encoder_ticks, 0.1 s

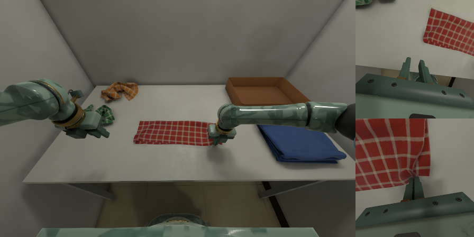R joints 89 41 -110 103 97 -78 91, 456 -192 24, 3 1 -100, -2 -100 -1, 2. L joints 90 74 -84 133 108 -96 89, 397 281 183, 20 -9 -98, -2 -100 9, 22. Torso joints 321. Base. Head 0 49. Camera 151 0 554, 66 0 -75, 0 -100 0
3058,2509,801,3225,3150,1162,3080,2,3070,2885,1090,3564,3282,957,3058,22,321,0,0,2048,2047,2602

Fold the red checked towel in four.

3081,2504,811,3207,3196,1140,3061,2,3069,2885,1090,3564,3282,958,3058,22,321,0,0,2048,2047,2602
